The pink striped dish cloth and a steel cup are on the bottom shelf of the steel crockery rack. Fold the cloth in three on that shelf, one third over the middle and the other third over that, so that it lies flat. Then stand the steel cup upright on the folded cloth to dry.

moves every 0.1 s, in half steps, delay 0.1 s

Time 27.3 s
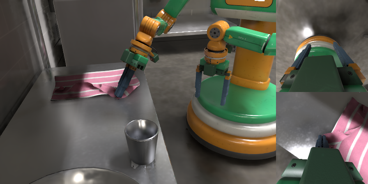C528 R481594416455583467441500581002e523552484 L557607427500600500422500562080e600550400

R505448518499498501500
R504446528499494504500
R505458537499492504500
R506472541497492503500
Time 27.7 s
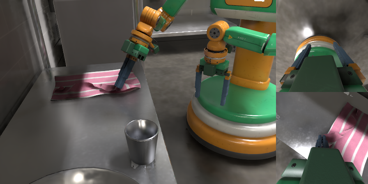C528 R481586420454582465439500580002e522550488 L557607427500600500422500562080e600550400

R507484544496492504500
R505494545497492506500
R505502545497492506500
R507512544497492503500
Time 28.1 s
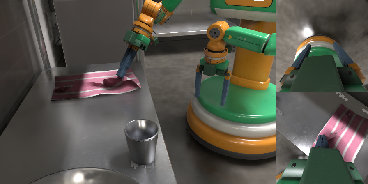C528 R482582430454580460435500576002e523546501 L557607427500600500422500562080e600550400

R506522541497492503500
R505538534499494504500
R504546525499496504500
R502530515
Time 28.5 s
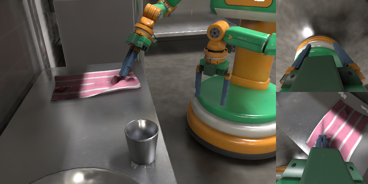C528 R484588438455577455430500572002e528542513 L557607427500600500422500562080e600550400

R502510507
hold
hold
R500498503500500500512
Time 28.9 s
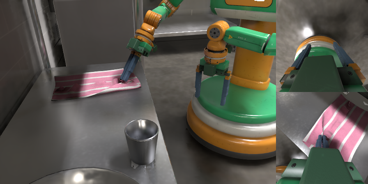C528 R484592440454577455430500571002e531542514 L557607427500600500422500562080e600550400

R500494508500500500520
R500484508e492482512
R498474509500502500500
R484468515499516501500
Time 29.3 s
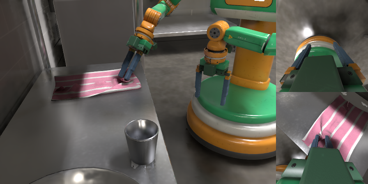C528 R484589442454577455430500571022e530540516 L557607427500600500422500562080e600550400

R471468523497530503500
R464470525497536503500
R463474526499538504500
R465480527499538504500
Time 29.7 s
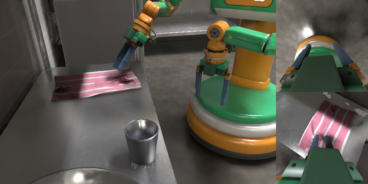C528 R476582447443575467450500587022e530542514 L557607427500600500422500562080e600550400

R465486527499538504500
R465492527499538504500
R465496530500536506500
R465500530500536506500
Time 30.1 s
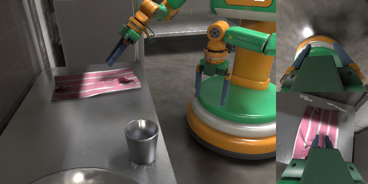C528 R469580453435574482473500596022e530545509 L557607427500600500422500562080e600550400

R465502530500538506500
R466506532500538506500
R468512533499536504500
R466518532499536504500
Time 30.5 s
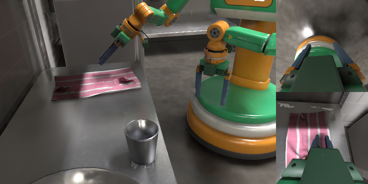C528 R460582461430571504505500600022e528550501 L557607427500600500422500562080e600550400

R468518530500534506500
R481510521502522504500
hold
hold
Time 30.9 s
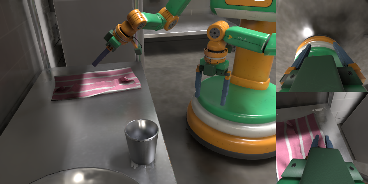C528 R455585465430570516522500598022e527551496 L557607427500600500422500562080e600550400

R501500499
R505500494500500500494
R522500469500506500500
R541500440503512500490
R550500427504516498500
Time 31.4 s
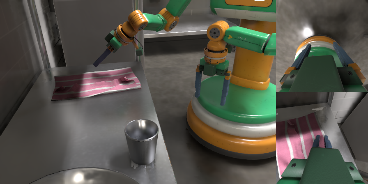C528 R458585462430570517523500597016e528552493 L557607427500600500422500562080e600550400

R553500424501516499497
R553502424501516499500e506502416
R551502425503516500495e510494415
R551502425503514500500
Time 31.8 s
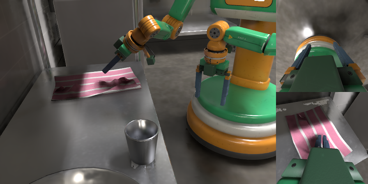C528 R470585443434569529537496593000e530554469 L557607427500600500422500562080e600550400

R549504428501512499500
R532516453500508497500
R515530481
R506536497499500499500
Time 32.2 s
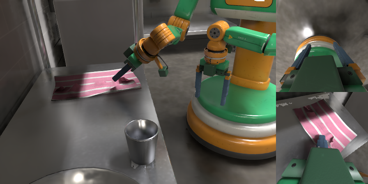C528 R478587431437569536544494590000e533552457 L557607427500600500422500562080e600550400

R503534500500500500516
R505522507
R508506512499498499531
R509498517
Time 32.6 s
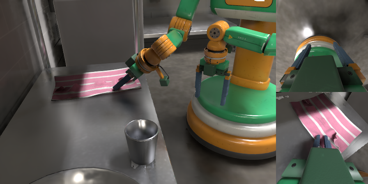C528 R479593431437569536545494589016e534552457 L557607427500600500422500562080e600550400

R510498519500500500521
R510498522
R510498522500500500523
R511498523
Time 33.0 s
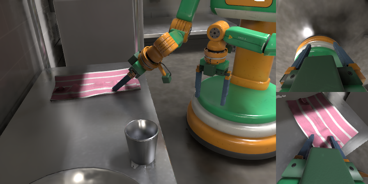C528 R481593435437569535544494590056e535555462 L557607427500600500422500562080e600550400

R511498521
R508498512
hold
hold
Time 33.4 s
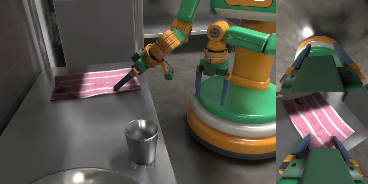C528 R483593439437570535544495590078e537557466 L557607427500600500422500562080e600550400

R500500500
R500498500
R500484500
R499472499500498500489e504500493
R477478490500486497500e504500496
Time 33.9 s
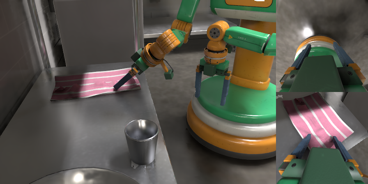C528 R483592439437570535544494590078e536556466 L557607427500600500422500562080e600550400

R455488481501472493486e490496502
R445492477501464493500
R445492475500462494489
R445492475500462494500
